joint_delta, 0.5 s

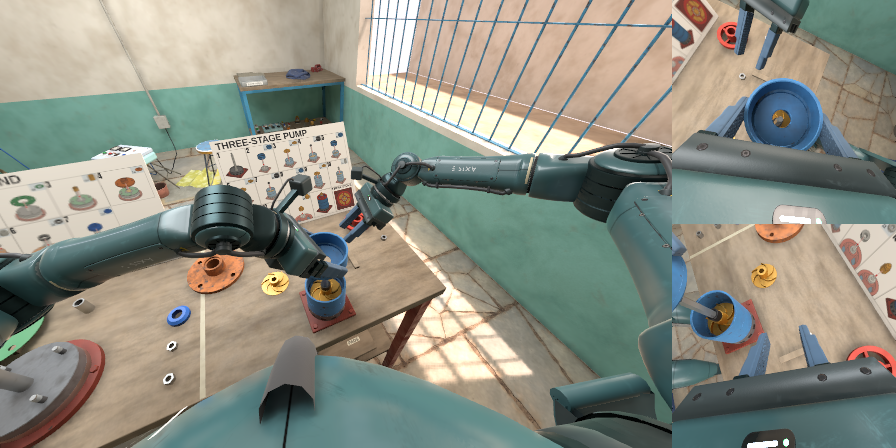R joints 91 41 -107 86 -51 51 -66, 510 -100 125, -3 64 -77, 100 4 0, 42. L joints 69 32 -72 127 -120 71 29, 384 -30 198, 30 -56 -77, -89 -46 -1, 92. Torso joints 398. Base. Camera 111 -12 531, 72 -11 -68, -15 -99 0

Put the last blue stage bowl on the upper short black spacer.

R500500500500500500500500 L486504492499484489496491
